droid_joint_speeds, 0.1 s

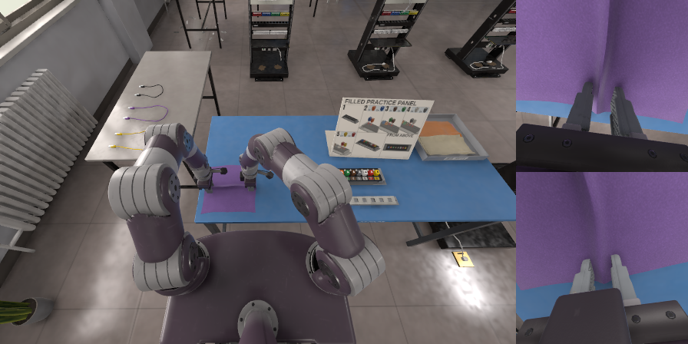R joints -31 55 36 64 -1 26 -59, 437 33 14, 0 -1 -100, 100 0 0, 26. L joints 7 39 56 68 -1 17 84, 427 233 13, 0 0 -100, -100 0 0, 27. Torso joints 768. Base. Camera 9 0 849, 52 0 -85, 0 -100 0

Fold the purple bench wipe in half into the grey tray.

[0.01, 0.01, -0.01, -0.01, 0.03, 0.03, -0.04, 0.79, 0.00, -0.01, 0.02, 0.01, -0.03, -0.04, 0.03, 0.78, 0.000, 0.000, 0.000, 0.00]
